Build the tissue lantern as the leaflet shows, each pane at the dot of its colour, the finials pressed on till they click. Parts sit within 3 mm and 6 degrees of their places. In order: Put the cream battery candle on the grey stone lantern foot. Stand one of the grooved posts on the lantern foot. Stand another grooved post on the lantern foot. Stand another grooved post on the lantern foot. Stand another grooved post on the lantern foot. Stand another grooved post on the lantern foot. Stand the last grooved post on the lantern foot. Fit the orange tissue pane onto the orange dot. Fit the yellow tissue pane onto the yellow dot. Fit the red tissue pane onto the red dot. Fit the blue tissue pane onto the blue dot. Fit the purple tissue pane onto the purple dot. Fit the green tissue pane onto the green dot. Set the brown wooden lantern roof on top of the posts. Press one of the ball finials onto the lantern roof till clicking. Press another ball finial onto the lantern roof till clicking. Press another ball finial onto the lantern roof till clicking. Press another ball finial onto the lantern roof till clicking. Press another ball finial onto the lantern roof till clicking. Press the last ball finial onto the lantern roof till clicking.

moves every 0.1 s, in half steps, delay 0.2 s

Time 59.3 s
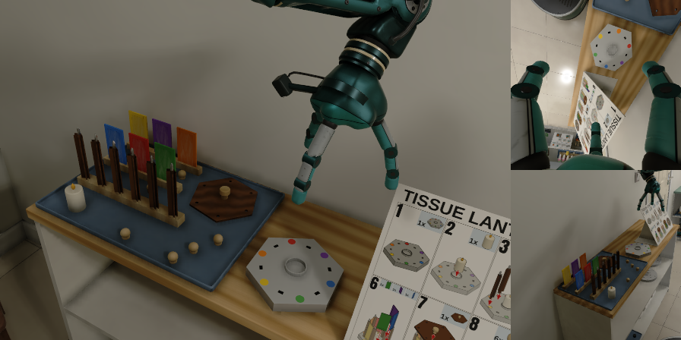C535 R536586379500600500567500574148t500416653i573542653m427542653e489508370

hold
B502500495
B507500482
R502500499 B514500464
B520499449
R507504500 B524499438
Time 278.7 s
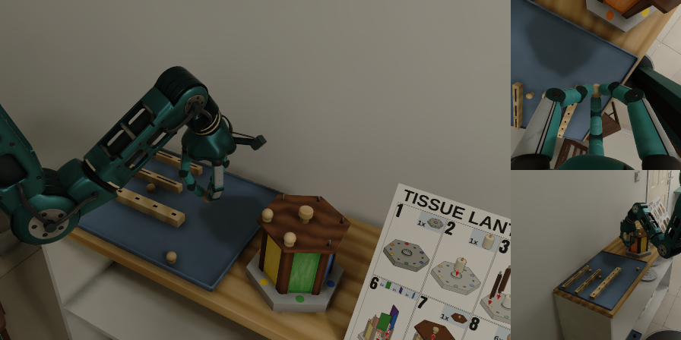C535 R490626416500600499445499417011t500487651i512507652m488507652e431604370

R612458489500506500500
R596470491502506500500
R574486492
R543506494
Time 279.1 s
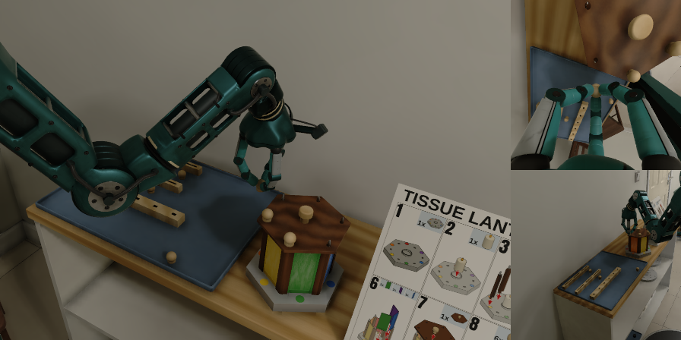C535 R515617414499600499440499420010t500487651i512507652m488507652e452594376

R521518497500502498500
hold
R500504500500500498500
hold
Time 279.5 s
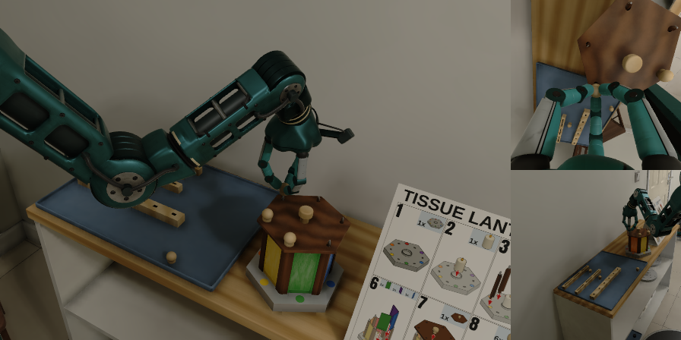C535 R524618412499600500438499421010t500487651i512507652m488507652e459590376

hold
hold
R498504502
R496508501
R498514502
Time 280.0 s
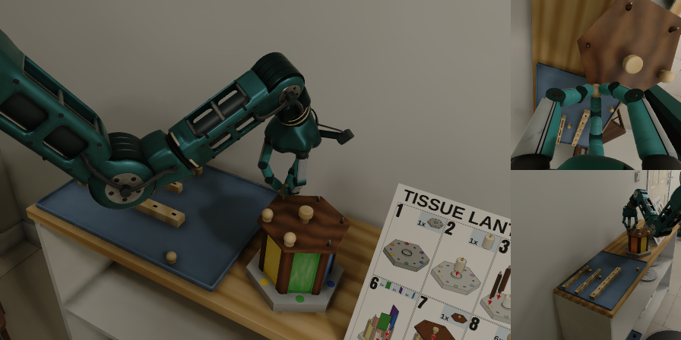C535 R524618412500600500438500421010t500487651i512507652m488507652e458590376

R500518500
R500522500
R498524500
R496526497
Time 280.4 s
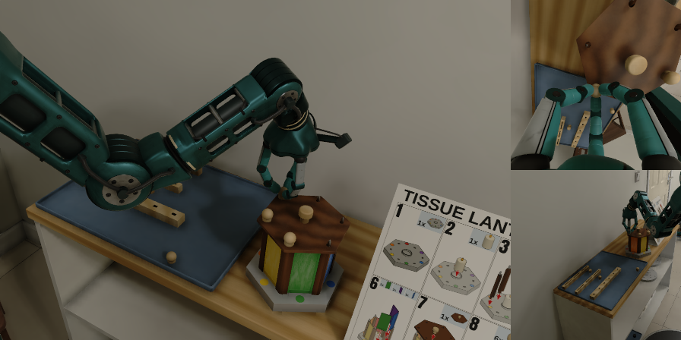C535 R524621413500600500438500421010t500487651i512507652m488507652e457591376

R496530497
hold
hold
R498518500t500524485i469482476m530482476
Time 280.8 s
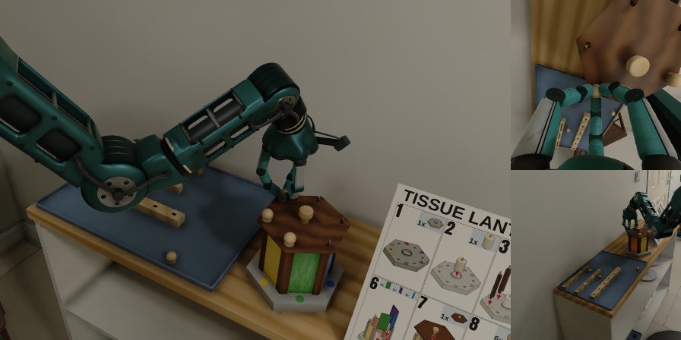C535 R524622413502600501438502421011t500487651i512507651m488507651e457591376

R498508500t500509496i488493494m512493494
R500506500t500499500i500500501m500500501
Rt500499500i501500500m499500500
Rt500499499i501501499m499501499
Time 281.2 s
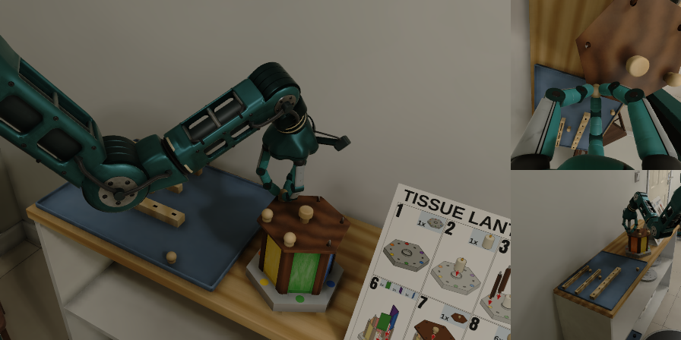C535 R524622413501600500438501421011t500487651i512507652m488507651e457591376

R498504500t500498499i501501499m499501499
R500486500t500494500i505503500m496502500
R498468500t500491500i508504500m493504500
R486464500498498498500t500492501
